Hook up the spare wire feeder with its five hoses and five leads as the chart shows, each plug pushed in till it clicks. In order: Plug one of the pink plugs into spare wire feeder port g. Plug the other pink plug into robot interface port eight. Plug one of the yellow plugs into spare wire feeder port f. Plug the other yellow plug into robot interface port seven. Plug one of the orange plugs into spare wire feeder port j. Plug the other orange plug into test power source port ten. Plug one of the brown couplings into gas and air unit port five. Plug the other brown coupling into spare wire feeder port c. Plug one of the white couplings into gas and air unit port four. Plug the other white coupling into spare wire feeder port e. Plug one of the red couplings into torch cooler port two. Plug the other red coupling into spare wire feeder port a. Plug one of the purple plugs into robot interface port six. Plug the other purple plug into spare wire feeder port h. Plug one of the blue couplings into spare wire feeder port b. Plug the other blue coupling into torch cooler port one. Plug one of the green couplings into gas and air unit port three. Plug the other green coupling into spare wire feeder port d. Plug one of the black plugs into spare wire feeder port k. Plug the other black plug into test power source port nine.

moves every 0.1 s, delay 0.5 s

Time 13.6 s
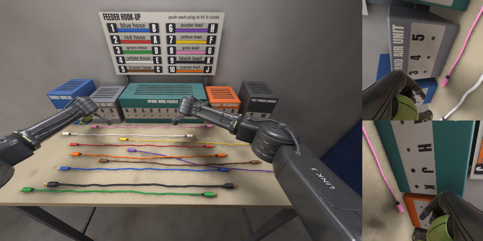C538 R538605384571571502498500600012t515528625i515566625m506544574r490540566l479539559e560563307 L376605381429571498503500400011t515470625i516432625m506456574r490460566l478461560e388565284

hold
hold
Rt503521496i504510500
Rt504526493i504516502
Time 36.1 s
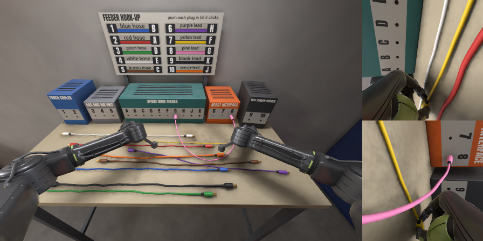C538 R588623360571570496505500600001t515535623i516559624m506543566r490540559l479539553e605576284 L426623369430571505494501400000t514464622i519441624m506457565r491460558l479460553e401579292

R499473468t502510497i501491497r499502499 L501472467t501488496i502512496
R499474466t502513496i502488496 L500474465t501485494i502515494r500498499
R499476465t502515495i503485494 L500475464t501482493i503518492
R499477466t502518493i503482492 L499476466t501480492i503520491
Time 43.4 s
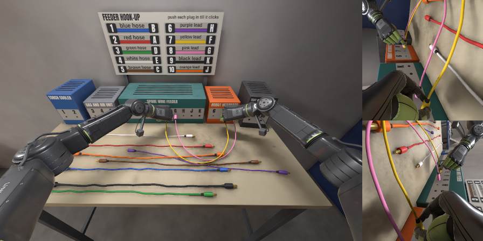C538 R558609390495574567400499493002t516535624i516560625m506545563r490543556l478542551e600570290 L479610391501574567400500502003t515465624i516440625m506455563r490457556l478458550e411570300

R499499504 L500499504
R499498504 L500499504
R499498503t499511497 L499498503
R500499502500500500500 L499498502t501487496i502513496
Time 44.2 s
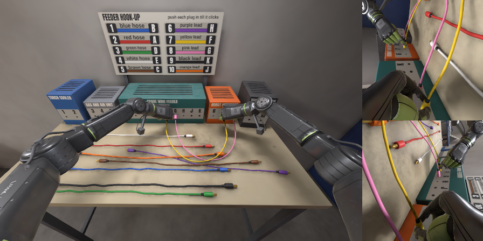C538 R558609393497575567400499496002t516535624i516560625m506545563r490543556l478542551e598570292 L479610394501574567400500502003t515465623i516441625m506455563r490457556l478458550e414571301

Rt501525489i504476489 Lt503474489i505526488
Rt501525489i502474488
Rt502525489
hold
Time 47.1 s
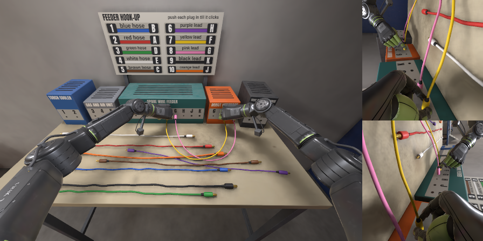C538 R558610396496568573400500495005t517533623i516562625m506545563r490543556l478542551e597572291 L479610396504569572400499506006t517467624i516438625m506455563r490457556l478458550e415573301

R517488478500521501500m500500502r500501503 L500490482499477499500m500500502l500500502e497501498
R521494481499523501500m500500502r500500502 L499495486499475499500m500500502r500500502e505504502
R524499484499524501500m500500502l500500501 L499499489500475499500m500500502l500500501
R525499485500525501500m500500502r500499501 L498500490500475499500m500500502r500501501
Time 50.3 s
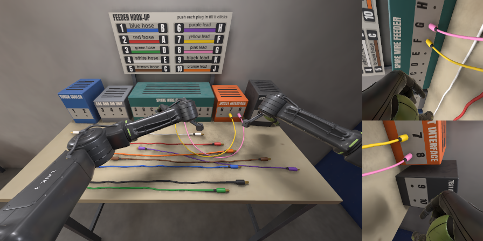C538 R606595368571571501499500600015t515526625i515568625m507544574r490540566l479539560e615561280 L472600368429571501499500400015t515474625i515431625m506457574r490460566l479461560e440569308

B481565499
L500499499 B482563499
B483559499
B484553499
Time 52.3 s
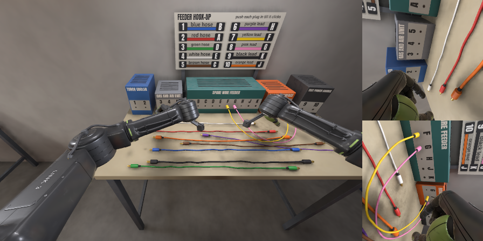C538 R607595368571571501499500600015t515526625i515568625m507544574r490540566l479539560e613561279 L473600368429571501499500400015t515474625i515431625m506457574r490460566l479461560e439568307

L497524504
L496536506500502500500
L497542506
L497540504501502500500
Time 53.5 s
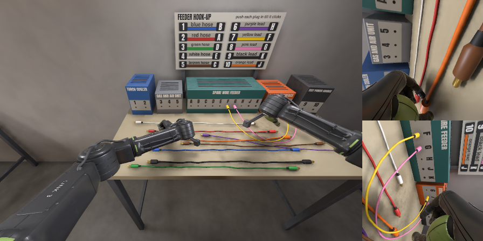C538 R607595368571571501499500600015t515526625i515568625m507544574r490540566l479539560e613561279 L472624371429571503495500400015t515474625i515431625m506457574r490460566l479461560e440580304

L497498499
L496497499i500504500
Lt501495500i500504500
Lt500496500i500504500
Lt500498500i500502500
R497498499 L499497499t501490497i502511497m500500499r500500499l500500499
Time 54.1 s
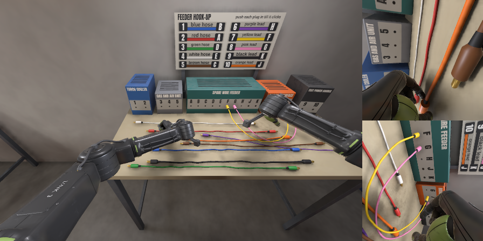C538 R607595368571571501499500600015t515526625i515568625m507544574r490540566l479539560e613561280 L472624371429571504495500400013t514473624i515433625m506457574r490460566l479461560e440580304

R489499499 L497493499t503478491i504522491m500500497r500500497l500500497
R480500499 L491488499t504469486i506530486l501500497e493491503
R470502499 L475489500500501500500t503471487i505529486m500500497r500500497
R464502499 L458492500500502500500t503470487i505530486m500500497r500500497l501499498
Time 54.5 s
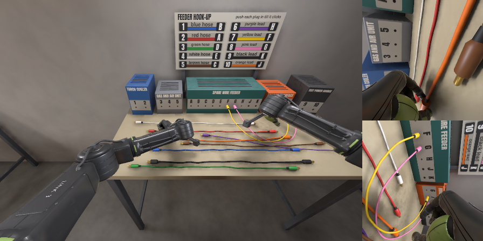C538 R607595368571571501499500600015t515526625i515568625m507544574r490540566l479539560e613561279 L471623371429571503495500400007t515468625i515436626m506457574r490460566l479461560e439580304

R461502499 L449495499500502500500m500500497l500500498
R461503499 L448494499500502500500m500500497r500500497l500500498
R462504498 L450494499500502500500m500500497r500500497l500500498
R463503498e479502516 L451494499500502500500e460493486
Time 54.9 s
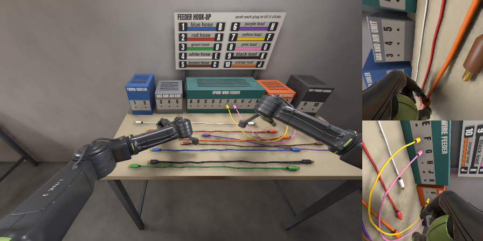C538 R602596368571571500499500600015t515526625i515568625m507544574r490540566l479539560e611561281 L469620371429571504495500400004t515466624i515438625m506457572r490460563l479461557e437579304

R462503499e477501517 L451494499500502500500t506471487m500500497r500499498l500499498e461491484
R462502499e476502516 L450494499500502500500
R462503499500499500500e475504515 L450495499500503500500
R462503499e474504514 L450494499500503500500i504530486m500499498r499499499l500499499
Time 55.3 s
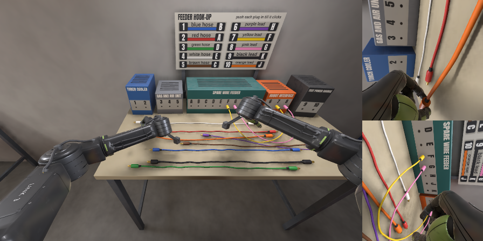C538 R586597368571571501499500600015t515526625i515568625m507544574r490540566l479539560e605563288 L449618372429571506492500400003t514466624i517438625m507456568r490460560l479460554e420577301

R462503499e472502514 L450494499500502500500
R463503499 L451494500500502500500
R463503499 L451495500500502500500t506471487r500499499l500500499
R463504499 L451494499500503500500
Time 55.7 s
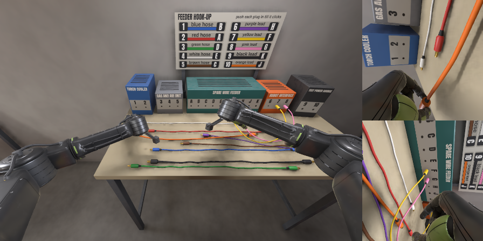C538 R570599368571571501499500600015t515526625i515568625m507544574r490540566l479539560e596564295 L428616372430571508488500401003t514465624i517438625m507456565r490459558l478459552e403574294

R463503499 L451494499
R463503498 L451494499500502500500
R464503498 L452494499500503500500
R464503499 L452493499e487490484
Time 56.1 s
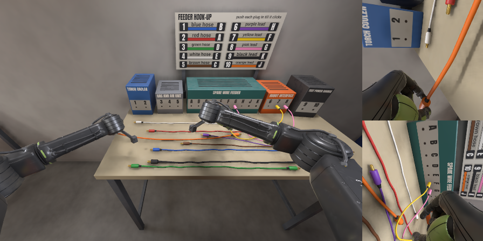C538 R554601368571570501498500600015t515526625i515568625m507544574r490540566l479539560e584565300 L407614372430571511485500401004t514465624i516438625m507455563r490458557l478458552e390571285

R464503499 L452494499501502500500
R465503499 L453494499500503500500
R472502499 L463495498
R480501499e479497500 L474495499
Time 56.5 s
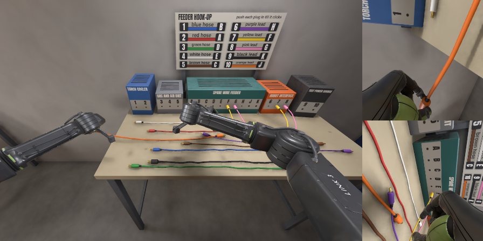C538 R538603368571570501498500600015t515526625i515568625m507544574r490540566l479539560e571567304 L385613372431571513481500402004t515466624i516438625m507455563r490458556l478458551e381568275

R491501499 L487496499501501500500
hold
hold
L502498499500500501500
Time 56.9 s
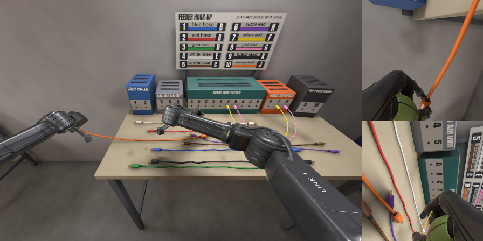C538 R522604369571570501498500600015t515526625i515568625m507544574r490540566l479539560e556568306 L365611372431571515478499402004t515466624i516438625m507455563r490458556l478458551e376565268

hold
hold
hold
hold
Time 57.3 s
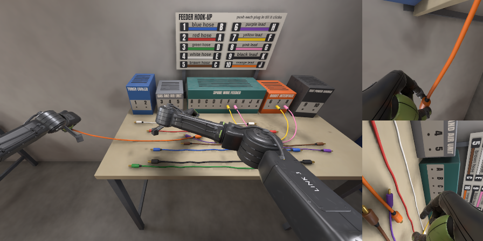C538 R519605369571570501498500600015t515526625i515568625m507544574r490540566l479539560e551567306 L360610372432571516477500403004t515466624i516438625m507455563r490458556l478458551e375564267

R502499498
R503499498 L502498499
hold
hold
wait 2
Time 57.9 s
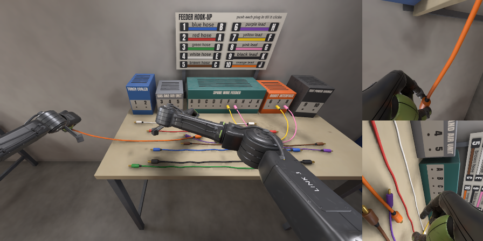C538 R519605369571570501498500600015t515526625i515568625m507544574r490540566l479539560e551567306 L360610372431571516477500403004t515466624i516438625m507455563r490458556l478458551e375564267

hold
R511506502501497501500
R521514506501494501500
R531522509500493500500
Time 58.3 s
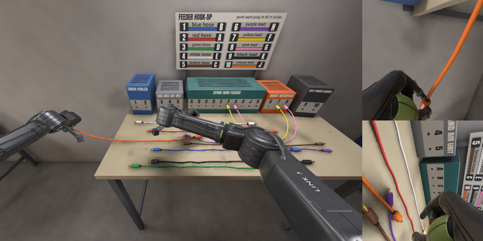C538 R519605369571570501498500600015t515526625i515568625m507544574r490540566l479539560e552568306 L360610372431571516477500403004t515466624i516438625m507455563r490458556l478458551e375564267

R533526509500492500500
R524528506500494500500
R511527502
R502518500
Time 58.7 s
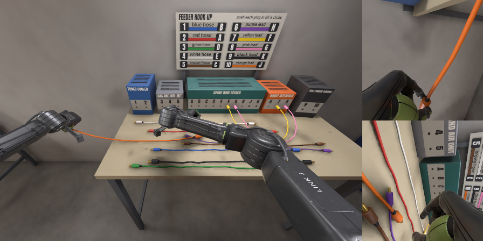C538 R522607370571571504495499600015t515526625i515568625m507544574r490540566l479539560e554568306 L360610372431571516477500403004t515466624i516438625m507455563r490458556l478458551e376564267

R500508499
R500502499
hold
hold
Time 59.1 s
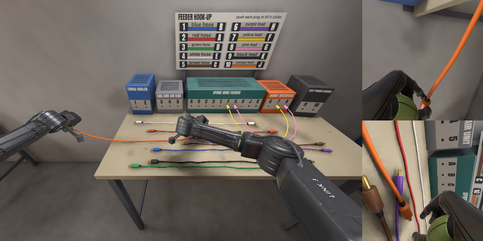C538 R532618373570571510486500599015t515526625i515568625m507544574r490540566l479539560e565574304 L360610372431571516477500403004t515466624i516438625m507455563r490458556l478458551e375564267

hold
hold
hold
Rt500498500i500501501
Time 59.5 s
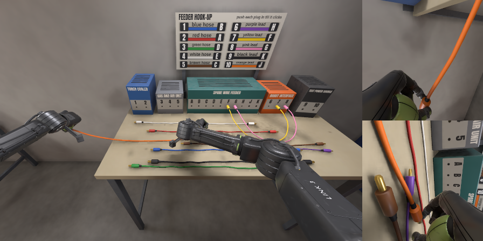C538 R532622373570571510486500599015t515526625i515568625m507544574r490540566l479539560e565576303 L360610372431571516477500403004t515466624i516438625m507455563r490458556l478458551e375564267

R501498499t500496500i500504501 Lt506471487r500499499
Ri500503500
hold
R501498498
hold
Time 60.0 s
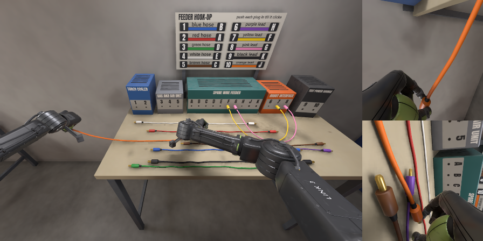C538 R532622373570571510486500599015t515526625i515568625m507544574r490540566l479539560e565576303 L360610372431571516477500403004t515466624i516438625m507455563r490458556l478458551e375564267

hold
hold
hold
R496499499
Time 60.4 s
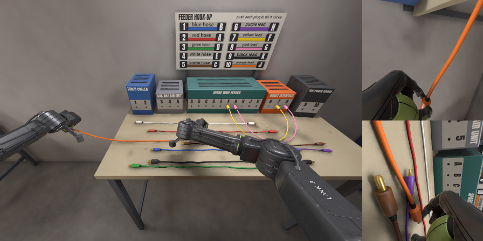C538 R532622373570571510486500599021t515522625i515572625m507544574r490540566l479539560e565576303 L360610372431571516477500403004t517466624i516438625m507455563r490457555l478458551e375564267

R488498497e488497502
R481498496
R479498495
R480499495 Lt502471487
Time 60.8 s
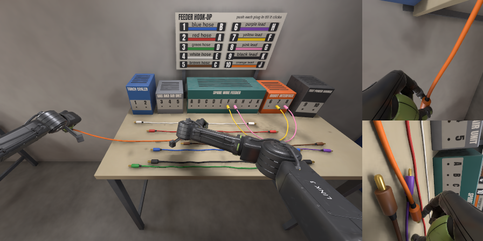C538 R532622373570571510486500599021t515522625i515572625m507544574r490540566l479539560e565576303 L360610372431571516477500403004t517466624i516438625m507455563r490457555l478458551e375564267

R484499496
R490500498
R497501499
R500502499
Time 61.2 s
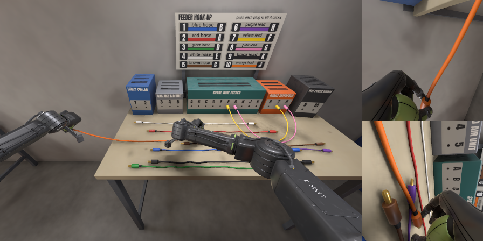C538 R526622373570571510486500599021t515522625i515572625m507544574r490540566l479539560e561576304 L360610372431571516477500403004t517466624i516438625m507455563r490457555l478458551e375564267

hold
hold
hold
hold
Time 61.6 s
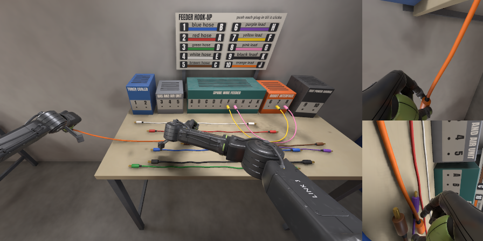C538 R520622372570571510486500599021t515522625i515572625m507544574r490540566l479539560e555576304 L360610372431571516477500403004t517466624i516438625m507455563r490457555l478458551e375564267

hold
hold
hold
R502499498t500507500i500495500
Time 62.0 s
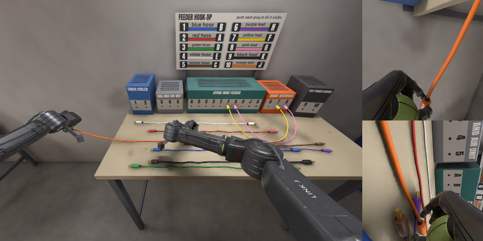C538 R520623372570571510486500599021t515522625i515572625m507544574r490540566l479539560e555577304 L360610372431571516477500403004t517466624i516438625m507455563r490457555l478458551e375564267

hold
R502499498t500506500i500495500
Rt500506500i500495500
Ri500495500
Rt500505500i500495500
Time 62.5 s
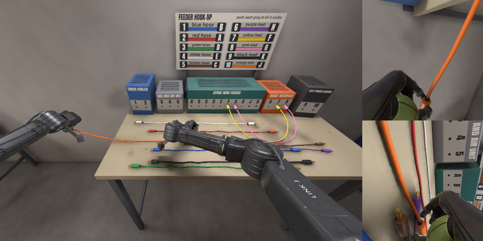C538 R520623372570571510486500599021t515522625i515572625m507544574r490540566l479539560e555577304 L360610372431571516477500403004t517466624i516438625m507455563r490457555l478458551e375564267

Rt500506500i501494500
R501497499t500506500i501494500
R501493499t500503499i500497499 L503494498t502471487i506530485
R500486499t501515495i502486495m500500498r500500499l500500499 L504489498
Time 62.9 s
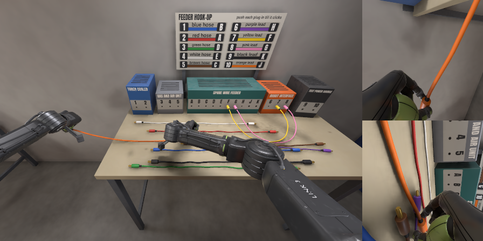C538 R521623371570571510486500599011t515529625i515566626m507544574r490540566l479539560e555577304 L360610372431571516477500403004t517466624i516438625m507455563r490457555l478458551e375564267

R498474498t502525490i504476490m500500497r500500497l501500497 L506483499
R496463498t504531486i506470486m500500497 L507481499
R494458499i505477489m500500497r500500497l501501497e496477505 L507480499
R494459499m500500497r500500497l501500497e494477505 L506481498
